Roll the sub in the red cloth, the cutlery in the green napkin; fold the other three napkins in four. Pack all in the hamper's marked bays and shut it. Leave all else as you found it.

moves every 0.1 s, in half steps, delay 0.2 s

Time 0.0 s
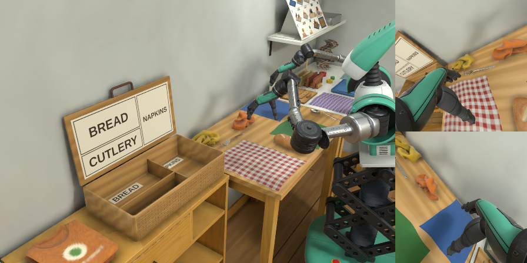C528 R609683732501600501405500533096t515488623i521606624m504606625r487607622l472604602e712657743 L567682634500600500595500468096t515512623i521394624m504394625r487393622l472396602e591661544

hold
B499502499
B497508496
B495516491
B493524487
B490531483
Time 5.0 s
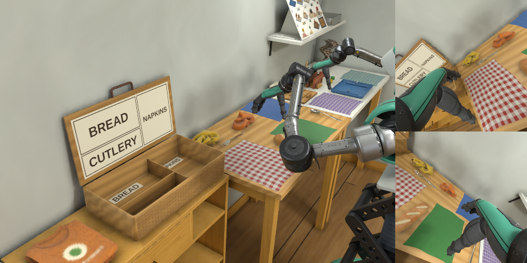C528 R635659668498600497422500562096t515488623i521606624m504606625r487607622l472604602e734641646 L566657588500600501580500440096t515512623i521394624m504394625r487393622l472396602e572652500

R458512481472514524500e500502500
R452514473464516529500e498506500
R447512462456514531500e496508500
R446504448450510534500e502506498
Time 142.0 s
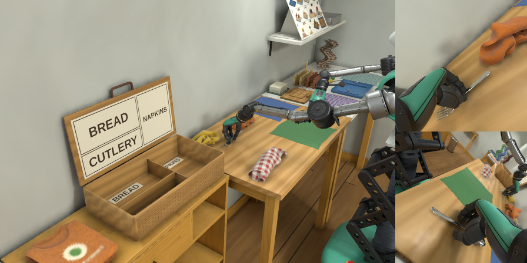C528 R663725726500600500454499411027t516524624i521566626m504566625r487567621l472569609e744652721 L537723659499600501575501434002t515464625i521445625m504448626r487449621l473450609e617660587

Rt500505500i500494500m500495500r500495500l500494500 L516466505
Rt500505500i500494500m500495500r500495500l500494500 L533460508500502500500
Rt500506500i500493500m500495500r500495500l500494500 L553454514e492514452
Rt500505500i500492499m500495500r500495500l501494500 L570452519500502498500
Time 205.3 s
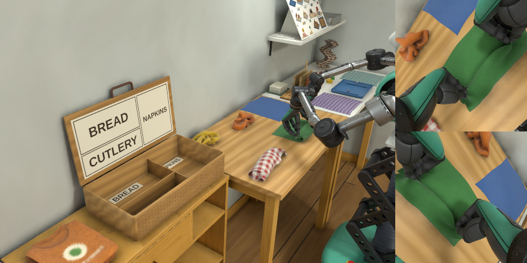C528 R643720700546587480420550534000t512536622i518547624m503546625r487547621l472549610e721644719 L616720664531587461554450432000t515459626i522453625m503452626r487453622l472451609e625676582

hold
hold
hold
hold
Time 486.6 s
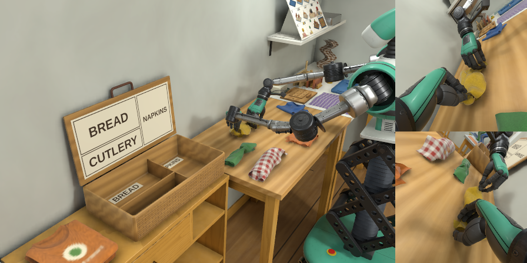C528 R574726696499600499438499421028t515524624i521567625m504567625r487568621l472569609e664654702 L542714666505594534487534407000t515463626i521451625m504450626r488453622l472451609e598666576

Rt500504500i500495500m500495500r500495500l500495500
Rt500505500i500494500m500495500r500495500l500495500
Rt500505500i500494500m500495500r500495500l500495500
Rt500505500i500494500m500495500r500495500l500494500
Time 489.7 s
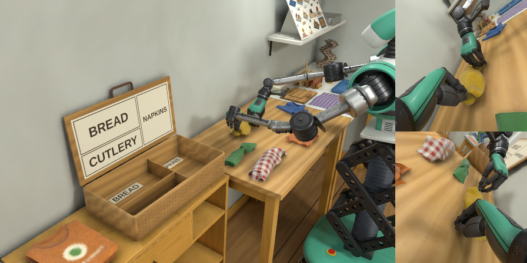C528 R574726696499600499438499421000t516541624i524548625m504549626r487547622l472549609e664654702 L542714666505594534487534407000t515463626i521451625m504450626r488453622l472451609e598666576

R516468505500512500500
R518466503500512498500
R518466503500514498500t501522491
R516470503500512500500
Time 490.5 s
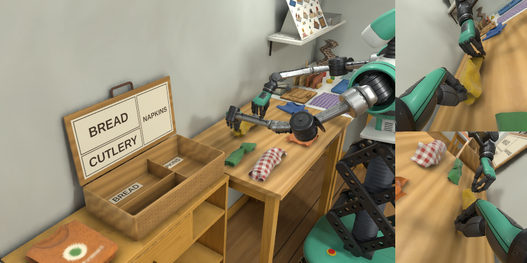C528 R579716697500600500428500431000t516542624i524549625m504550627r487547622l472549609e675652719 L542714666505594534487534407000t515463626i521451625m504450626r488453622l472451609e598666576

hold
hold
R509500509500510500500 L509506509494498502500
R519498519500518500500 L516512521486494503500
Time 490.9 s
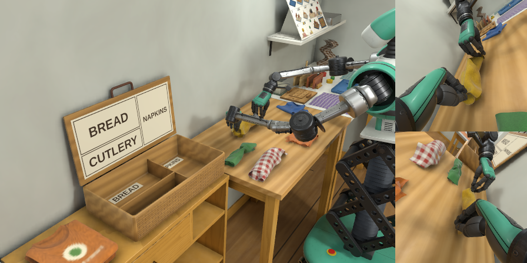C528 R578716697500600500427500431000t516542624i524549625m504550627r487547622l472549609e675652719 L542714666505594534487534407000t515463626i521451625m504450626r488453622l472451609e598666576

R526498524500524500500 L522514528484494501500
R526498522498524500500 L522512528484494501500
R524498522498524500500 L522514526484494501500
R522498520500522500500 L520514525486494503500e495490508
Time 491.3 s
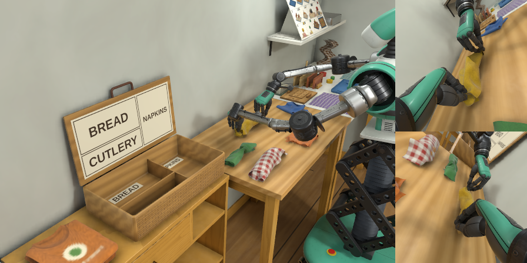C528 R583716701500600500418500443000t516542624i524549625m504550627r487547622l472549609e682651726 L546717671503597524490524404000t515463626i521451625m504450626r488453622l472451609e597666577

R515498513500514500500 L513508515490496503500
hold
hold
hold
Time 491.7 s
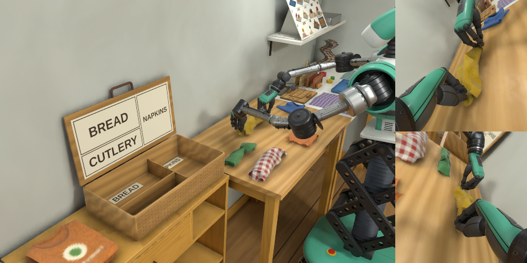C528 R586715704499600500413499452000t516543624i524549625m504550627r487547622l472549609e686650730 L549718674501599517493517402000t515463626i521451625m504450626r488453622l472451609e597665578

hold
hold
R500498502500502500500 L500500498500498500500t503475490i498511495m500504497r500497500l500498500
R500498502500504500500 Lt501491496i500496501m500494499r500492500l498489501
R500500500500504500500 L500500498498498500500t501509499i500485502m500483500r500483501l499477501
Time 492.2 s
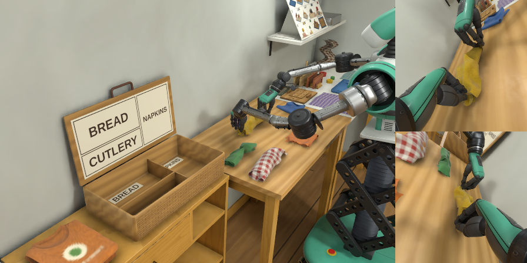C528 R586715704500600500412500452000t516543624i524549625m504550627r487547622l472549609e686650729 L549719674501598517493517402000t514463626i521450625m504449626r488453622l472451609e597665578

R500500500500504500500 L500498500498498500500t501516499i501481501m501486500r500481500l501478500
R500500500500504500500 L500498500498496500500t500518500i500482499m500486500l502487499
R500498500500504500500 Lt500509500i500490499r500491499l501495499
R502498498500504500500 L500498500498498500500i500496499m500496500r500495500
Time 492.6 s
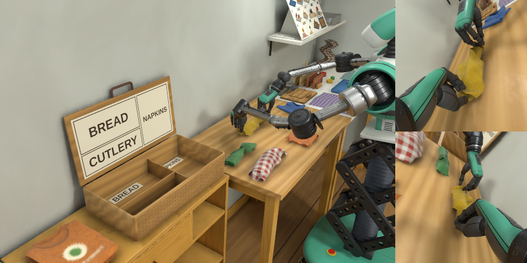C528 R586716704500600500411500455000t516543624i524549625m504550627r487547622l472549609e686650730 L548719673500599516495516401032t515477624i521430626m504430625r488432622l472427610e596664578

R500498500500504500500 Lr500497500
R500500500500504500500 L500496500498498500500
R500500498500504500500
R502500498500504500500 L500496500498496500500
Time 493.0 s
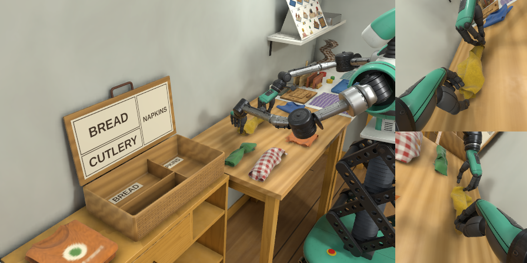C528 R586715704500600500410500457000t516543624i524549625m504550627r487547622l472549609e687650730 L548718673500599515496515401035t515478625i521428625m504428625r488428622l472426609e596664577

R502498502500504500500 L502494500498494500500
R507498508500510500500 L502474502496486498500
R513498515500516500500e515484515 L504456502492476499500
R522496520500518500500 L504444502490470499500
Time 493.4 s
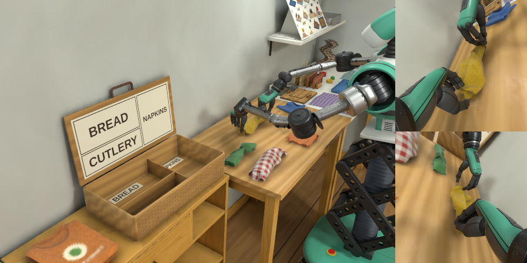C528 R586715705500600500407500463000t516543624i524549625m504550627r487547622l472549609e688649731 L548715673500599512504512401035t515478625i521428625m504428625r488428622l472426609e596663576

R524494524500518500500 L508446501490470499500
R522496522500516500500 L512466505492470499500
R515496519500514500500 L517488509494472498500
R513498517500512500500 L527504514494474496500
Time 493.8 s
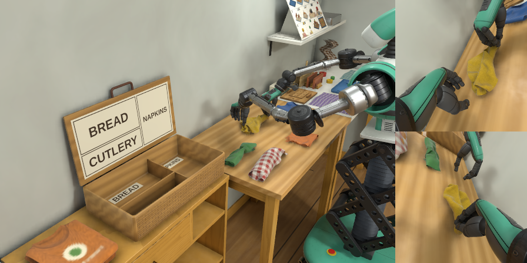C528 R591715709500600500404500473000t516543624i524549625m504550627r487547622l472549609e693646734 L550706673498600506523506403035t515478625i521428625m504428625r488428622l472426609e594658573

R513498515500510500500 L537508517494474496500
R513498515500510500500 L548516523494472498500
R511498513500510500500 L548520523494474498500
R507498508 L531514516496484498500
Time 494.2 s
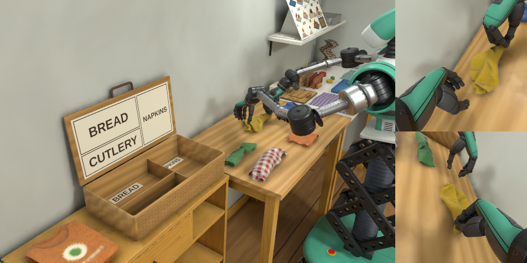C528 R593714713500600500402500481000t516543624i524549625m504550627r487547622l472549609e696646736 L557708677499600502542502409035t515478625i521428625m504428625r488428622l472426609e594659573

hold
L502500500
hold
R500500500500502500500
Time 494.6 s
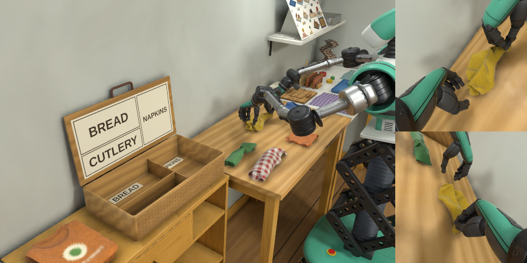C528 R594714714500600500401500484000t516543624i524549625m504550627r487547622l472549609e697646737 L561710679500600500548500412035t515478625i521428625m504428625r488428622l472426609e595660575

hold
hold
hold
R497464492498498504500 L480488479502504500500
R491428485499496508500 L459476459502508502500
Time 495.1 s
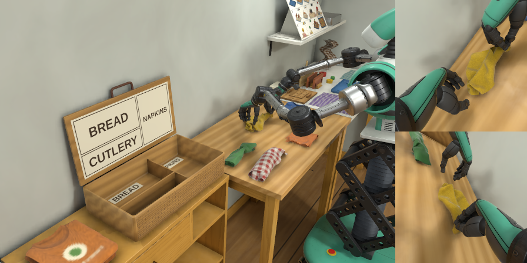C528 R594714714500600500401500485000t516543624i524549625m504550627r487547622l472549609e697646737 L561710679500600500548500412035t515478625i521428625m504428625r488428622l472426609e595660575

R487410481499496510500e505466508 L450470448504508502500e497474460
R486414477497498510500e502468506 L452472447504510502500
R484416477497498512500e500472504 L452474449502510502500
R482420479497496512500e496476502 L454476451502510500500
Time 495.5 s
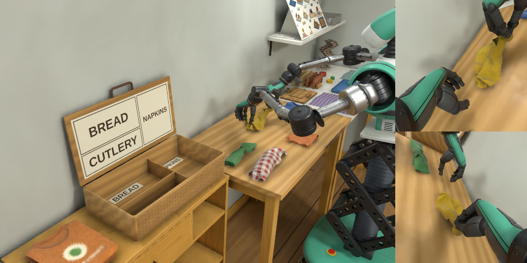C528 R591698710493600499402493483000t516543624i524549625m504550627r487547622l472549609e698640738 L552705669499600502543502410035t515478625i521428625m504428625r488428622l472426609e594656568

R478418478499496510500 L456476453502508500500
R478422476499498510500 L458476453502508502500
R476422472497498512500 L463476455502510502500
R476424472497496512500 L464480452502510502500
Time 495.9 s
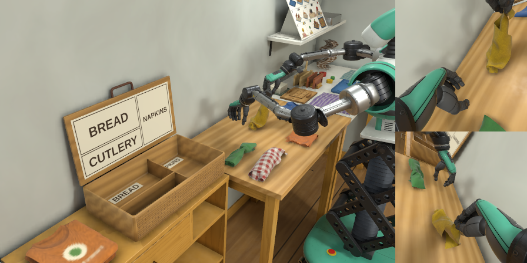C528 R586681706485599497403484481000t516543624i524549625m504550627r487547622l472549609e696635738 L543700660498600504536504407035t515478625i521428625m504428625r488428622l472426609e594653563

R474424472497494512500 L467482454504510502500
R474428472495494514500e481480491 L469482456506510502500
R470430470495494516500e483480491 L469482456506510502500
R468430470495494518500 L469482456506508502500
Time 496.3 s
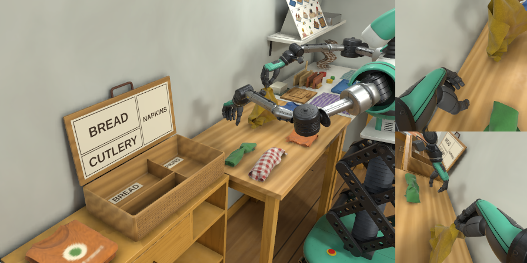C528 R581668700477597495405476478000t516543624i524549625m504550627r487547622l472549609e693631737 L536696651498600506530507405035t515478625i521428625m504428625r488428622l472426609e595651559

R463432467495492518500 L471484458506508502500
R461434467495494516500 L473484460508510501500
R459434465495494516500 L473486462506510502500
R457436463495494516500 L473488462506510502500
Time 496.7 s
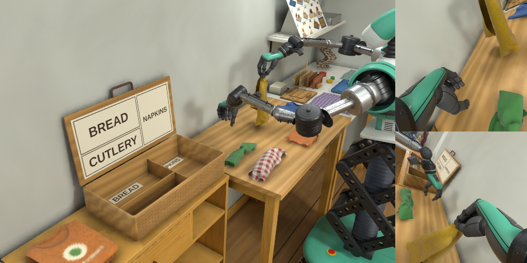C528 R573653694465593490410464475000t516543624i524549625m504550627r487547622l472549609e688629734 L530693643497599511524512404035t515478625i521428625m504428625r488428622l472426609e596651556

R455436463495492518500 L475486464506510502500
R457442465495494516500e468486474 L478490468506508502500
R472464478497496510500 L487492481
R491486491 L495496492
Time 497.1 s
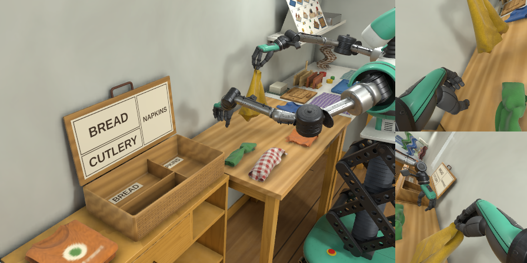C528 R563640686455588485416453472000t516543624i524549625m504550627r487547622l472549609e680626728 L525690635497599516516517403035t515478625i521428625m504428625r488428622l472426609e596650556

hold
hold
hold
L500500500
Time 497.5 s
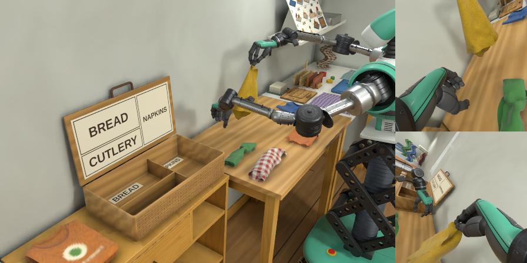C528 R561637684453587484418450472000t516543624i524549625m504550627r487547622l472549609e679626728 L523690633497598517515518403035t515478625i521428625m504428625r488428622l472426609e596650556

R498500498
hold
L500500500500502500500
hold
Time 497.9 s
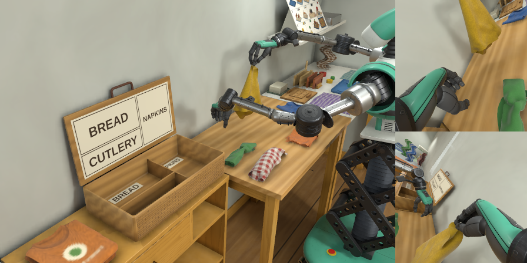C528 R561637684453587484418450472000t516543624i524549625m504550627r487547622l472549609e679626727 L523690633497598517516517403035t515478625i521428625m504428625r488428622l472426609e596650556

hold
hold
hold
hold
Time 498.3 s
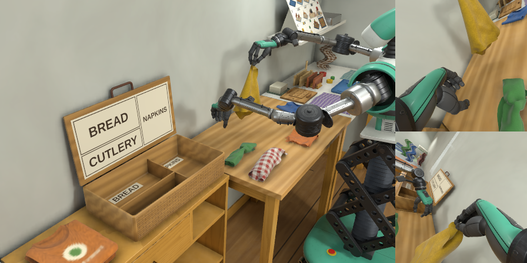C528 R561637684453587484418450472000t516543624i524549625m504550627r487547622l472549609e679626727 L523690633497598517515517403035t515478625i521428625m504428625r488428622l472426609e595650556

hold
hold
hold
hold
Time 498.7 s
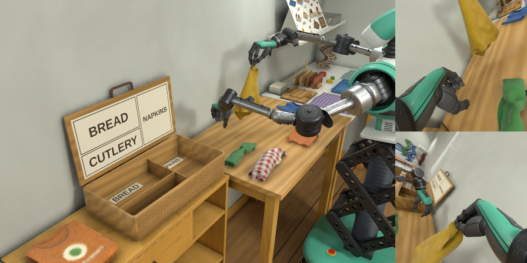C528 R561637684453587484418450472000t516543624i524549625m504550627r487547622l472549609e679626727 L523690633497598517515517403035t515478625i521428625m504428625r488428622l472426609e595650556

hold
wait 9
R490526497
R480550495502500498500
R480562497502500496500
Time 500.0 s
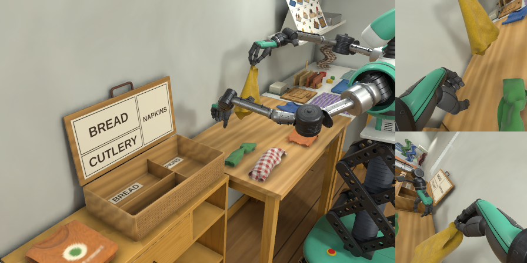C528 R560637684453587484418450472000t516543624i524549625m504550627r487547622l472549609e679627727 L523690633497598517515517403035t515478625i521428625m504428625r488428622l472426609e595650556

R488554501502500496500
R498550504502500496500
R507542512
R514540521500502498500e515510513
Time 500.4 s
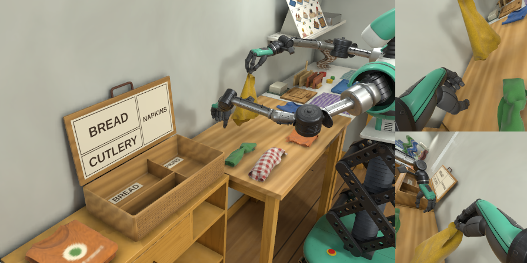C528 R557651684456588485417453471000t516543624i524549625m504550627r487547622l472549609e677632725 L523690633497598517515517403035t515478625i521428625m504428625r488428622l472426609e595650556

R518538529500502496500
R522536532502500496500
R525540534
R525540536502500496500 L504500504498496498500
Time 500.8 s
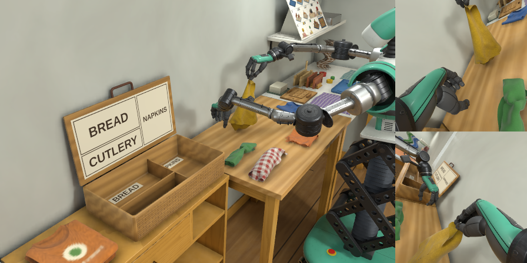C528 R561659689458589486415455471000t516543624i524549625m504550627r487547622l472549609e681634729 L523690633497598517515517403035t515478625i521428625m504428625r488428622l472426609e596650557

R527542538 L507500510496494498500
R529544540502500496500 L511502515496494500500
R529546544502500496500 L517506519496494500500
R532546548 L522510524496492498500
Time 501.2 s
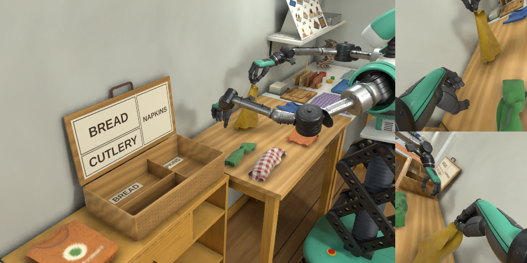C528 R566667696459590487414457471000t516543624i524549625m504550627r487547622l472549609e687639733 L524690635497599515518516403035t515478625i521428625m504428625r488428622l472426609e596650556

R534548550500500496500 L524510528496492498500
R536548550502500496500e537516517 L528510532496494498500e500496498
R534548552502500496500e535514515 L531512534494494498500
R534548552502500496500 L529512536494494498500
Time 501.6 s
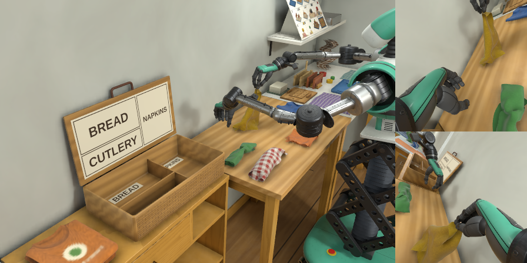C528 R573677706462592487413460470000t516543624i524549625m504550627r487547622l472549609e694643736 L528692640497599512523513403035t515478625i521428625m504428625r488428622l472426609e596650555

R534548550502500496500 L529514536496494498500
R534544550502500496500 L531512536496492500500
R534544550502500496500 L531514534496492498500
R534546548500500496500 L533514538496492498500
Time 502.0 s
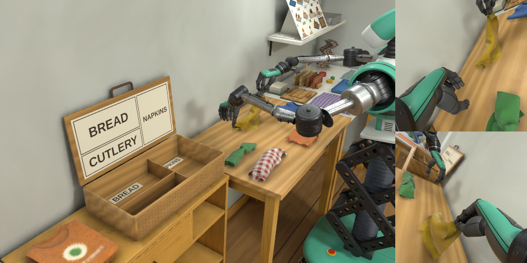C528 R581688717465593488412463470000t516543624i524549625m504550627r487547622l472549609e701647738 L535695648498600508528508404035t515478625i521428625m504428625r488428622l472426609e595651557

R534546548500500496500 L533516540496492498500
R534546548502500496500 L537518543496494498500
R532544550502500496500 L537518543496494498500
R534546550502500496500e522512500 L539518545496492498500
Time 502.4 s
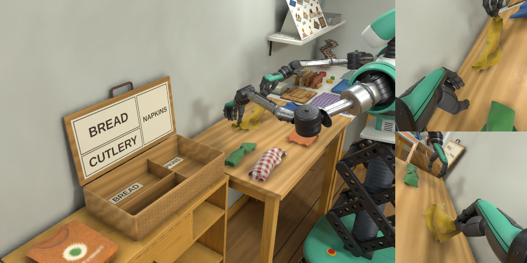C528 R588697726467594489411465470000t516543624i524549625m504550627r487547622l472549609e707652739 L541698655499600505533505406035t515478625i521428625m504428625r488428622l472426609e595653560

R534544550502500496500 L542520547496492498500
R534544550 L544522551496492498500
R532542548502500496500 L542522547496494498500
R520526531 L526512530496496500500
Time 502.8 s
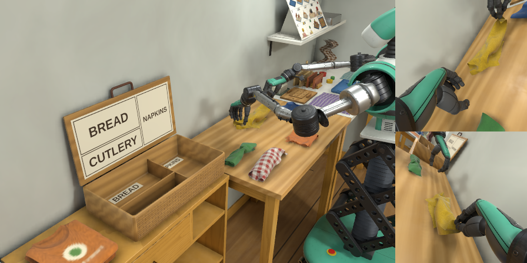C528 R595706736469595490411468469000t516543624i524549625m504550627r487547622l472549609e712655739 L550702664500600502538502408035t515478625i521428625m504428625r488428622l472426609e594655566

Le496496506
hold
R500498498
L500500500
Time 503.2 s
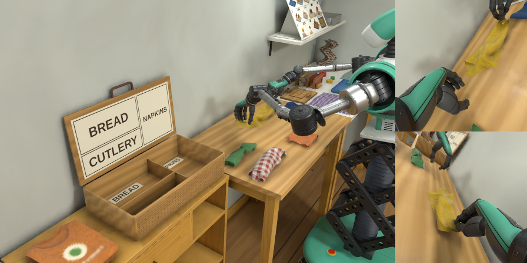C528 R599711741471595490410469469000t516543624i524549625m504550627r487547622l472549609e713657738 L554705670500600500540500409035t515478625i521428625m504428625r488428622l472426609e594655568

hold
R500500502
hold
hold
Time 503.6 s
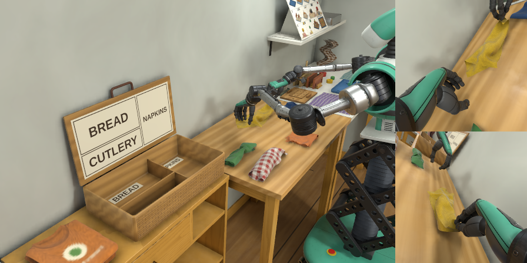C528 R599711741471595490410469469000t516543624i524549625m504550627r487547622l472549609e713657738 L554705670500600500540500408035t515478625i521428625m504428625r488428622l472426609e594655568

hold
L515508517502498500500
L529516534502494500500
L537522545502494500500
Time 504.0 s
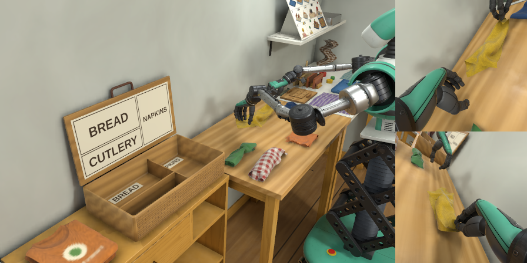C528 R599711741471595490410469469000t516543624i524549625m504550627r487547622l472549609e713657738 L556706672500600501541500409035t515478625i521428625m504428625r488428622l472426609e594656569

L535520544500494502500
L535520544500494502500
L535520544502494502500
L535520544502494502500
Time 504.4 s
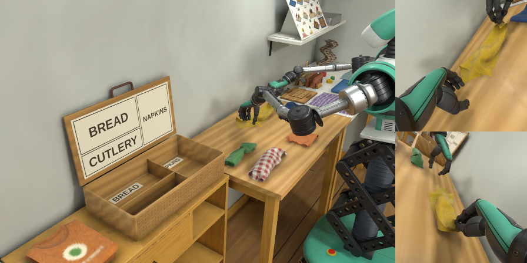C528 R599711741471595490410469469000t516543624i524549625m504550627r487547622l472549609e713657738 L562710680499600501545501411035t515478625i521428625m504428625r488428622l472426609e594660575

L535520542502494502500
L535520542502492500500
L535520544502492500500
L535520544502494502500e509512539
